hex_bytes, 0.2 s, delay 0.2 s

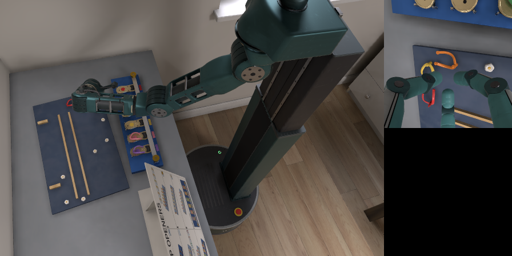R -319 1047 701, -12 95 30, -11 29 -95, 19, tips 0 -18 153, 16 9 152, -15 9 152. Base. Camera 1135, 7 87 49, 100 -9 0

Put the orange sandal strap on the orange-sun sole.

8028628FA8198087B9DE6800800800800800800800800800800800800
